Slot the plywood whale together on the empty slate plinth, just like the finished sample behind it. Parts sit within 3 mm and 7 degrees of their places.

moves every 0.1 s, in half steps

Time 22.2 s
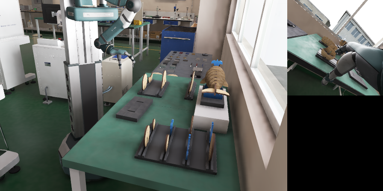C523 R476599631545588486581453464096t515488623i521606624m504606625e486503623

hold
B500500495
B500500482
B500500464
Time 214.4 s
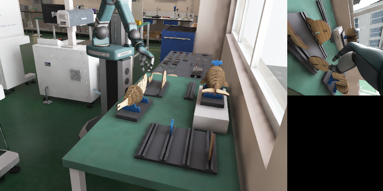C523 R508594587485585450595499470007t515531625i516562626m507543574e450484667

R500534500
R498532500
R498528500
R500518500
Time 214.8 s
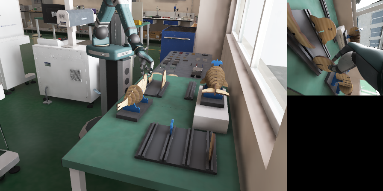C523 R508601586485585450595500470007t515531625i516562626m507543574e452487663

hold
hold
R500500500t500506500i501494500
R500500500
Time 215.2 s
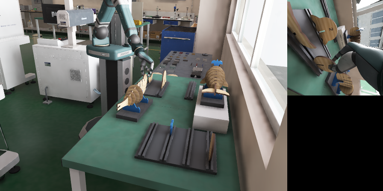C523 R508602586485585450595499470004t515533625i516560626m507543574e453487663

Rt500506500i501493500
Rt499505500i500493500
Rt499505500i500494500
Rt500502499i500497499
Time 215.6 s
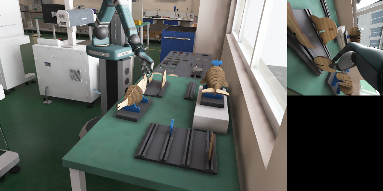C523 R508602586485585450595499470000t515537625i516555627m507543574e453487663

Rt501506497i501493497m500500499
Rt501508497i501493497m500500497
Ri501496498
Rt501509497m500500497
R500498500m500500497
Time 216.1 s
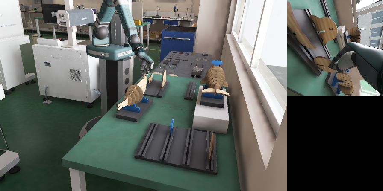C523 R508602586485585450595499470000t515535625i517551625m507543571e453487663

R500488500
R500470500m500500497
R498446502
R498424502m500500497
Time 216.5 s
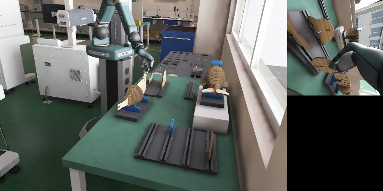C523 R508596586485585450595499470000t515535625i517551625m507544567e451485666

R500406500
R500396500
R500392500m500501498
R504392500
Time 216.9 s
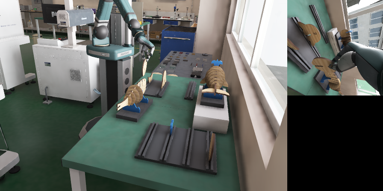C523 R508576587485585450595499470000t515535625i517551625m507544565e443478675

R520398504500496502500
R541410510500492502500
R566438519500488500500
R582464525500486500500
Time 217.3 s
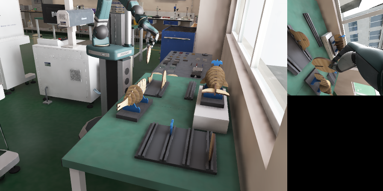C523 R514559588486585449597500474000t515535625i517551625m507545564e441476681

R574486526500486500500
R556496522500490500500
R531500515500494500500
R513500507
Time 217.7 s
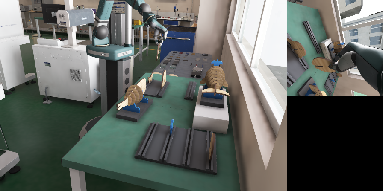C523 R527556592491585448598500482000t515535625i517551625m507545564e445477680

R504500502
hold
Rt502509498i500498499
hold
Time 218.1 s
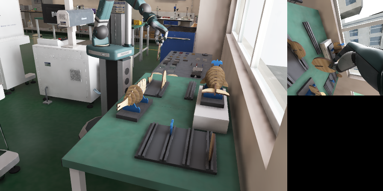C523 R528556593491585448599500483000t515535625i517551625m507545564e445477680

hold
B502500501
B506500502
B511500503
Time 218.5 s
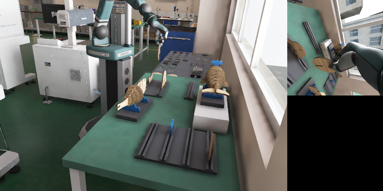C523 R528556592491585448599500483000t515535625i517551625m507545564e445477679

B516500505
B521500507
B526500508
B530500509
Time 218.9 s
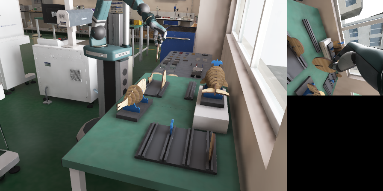C523 R525556587492585448599500485000t515535625i517551625m507545564e441477672

B535500511
B539500513
B543501514
B547501515
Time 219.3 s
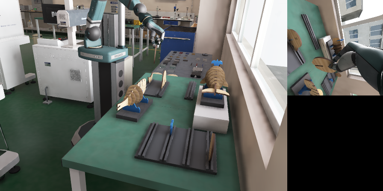C523 R521556577494585448599500488000t515535625i517551625m507545564e434477660

B551501514
B555501515
B558501517
B561501518
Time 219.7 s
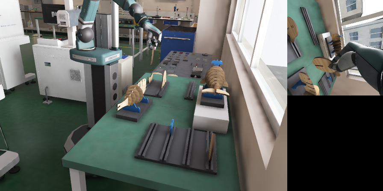C523 R516556563496585447600500493000t515535625i517551625m507545564e425477641

B564501519
B567501520
R500500500 B570501521
B572501522
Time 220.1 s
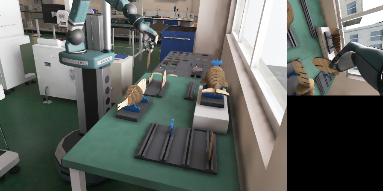C523 R510556544499585447600500498000t515535625i517551625m507545564e415477617

B574502523
B575502523
B577502523
B578502522
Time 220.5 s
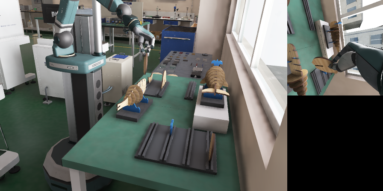C523 R505556524503585447600500505000t515535625i517551625m507545564e405477590

B579502523
B579502523
B580502523
B580502523
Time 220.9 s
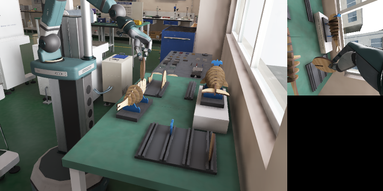C523 R502556504506585448599500511000t515535625i517551625m507545564e397477561

B580502523
B579502523
B578502523
B576502523
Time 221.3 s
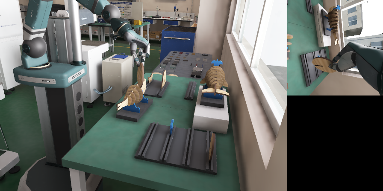C523 R499556479510585448598500519000t515535625i517551625m507545564e391477531

B575502522
B573501521
B571501520
B569501521
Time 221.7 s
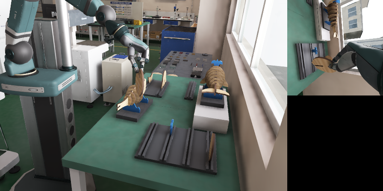C523 R498556460513585449597500524000t515535625i517551625m507545564e387477503

B567502521
B564501520
B561501517
B557501516
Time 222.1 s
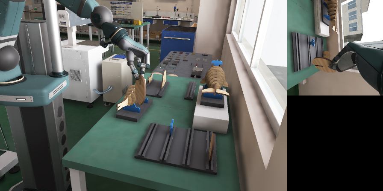C523 R499556439516585450595500530000t515535625i517551625m507545564e385477478

B554501517
B550501515
B546501514
B542501512
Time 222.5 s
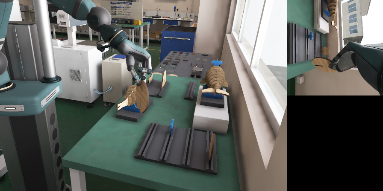C523 R500556426518585451594500534000t515535625i517551625m507545564e385477459

B538501511
B534501509
B530501508
B525500506
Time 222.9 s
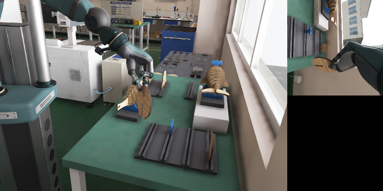C523 R501556415520585451593500538000t515535625i517551625m507545564e385477445

B520500505
B515500504
B510500504
B506500503
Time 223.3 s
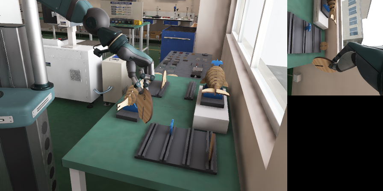C523 R502556409520585452592500538000t515535625i517551625m507545564e385477439

B502500505
B500500513
B499500526
B500500539
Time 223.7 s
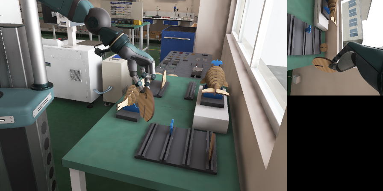C523 R503556414522585452591500541000t515535625i517551625m507545564e386477439

R500500502 B500500549
B500500559
B500500567
R500498502 B500500574
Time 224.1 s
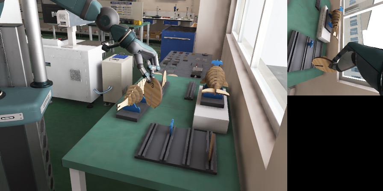C523 R509556439529585456583500556000t515535625i517551625m507545564e389477445

B500500579
R500500502500500500500 B500500582
R500500502 B500500582
B500500580
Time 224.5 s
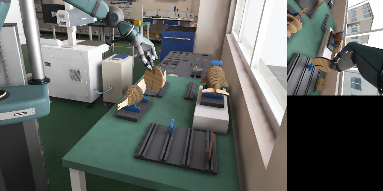C523 R509556475538585464568500573000t515535625i517551625m507545564e391477453

B499500576
B499500570
B500500562
B500500553
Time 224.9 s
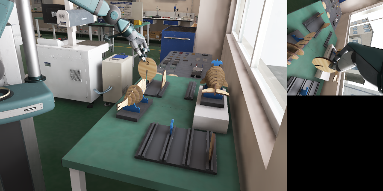C523 R503556507545585473552500585000t515535625i517551625m507545564e392477461

R500500496 B500500542
B500500530
B500500517
R500498496
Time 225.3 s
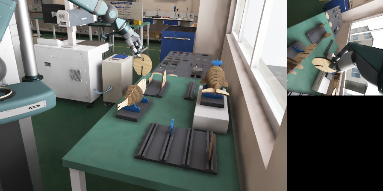C523 R498556520547585477544500590000t515535625i517551625m507545564e392477465

hold
hold
R500500500
hold
hold
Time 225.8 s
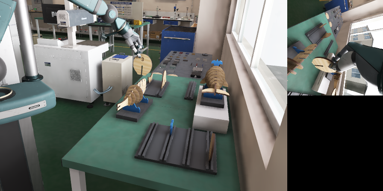C523 R498556520547585477544500590000t515535625i517551625m507545564e391477465

R487506505504498496500
R475516511507498493500
R466532515509498491500
R468544515509498491500
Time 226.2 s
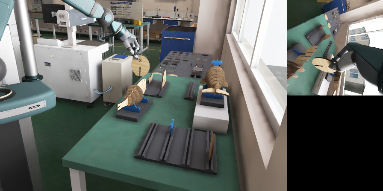C523 R494559522551584481543495590000t515535625i517551625m507545564e389476464

R481548510
R494540503
R498526502500500500500
hold
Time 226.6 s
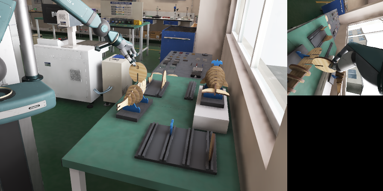C523 R492567523553583483542491590000t515535625i517551625m507545564e391477466

R498502500
hold
hold
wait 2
R498502500496498500500
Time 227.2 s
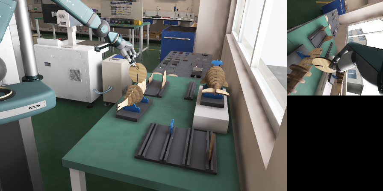C523 R492568523553583483542491590000t515535625i517551625m507545564e391477466

R498506500494496501500
R500516500
R500526500498498500500
R500536500
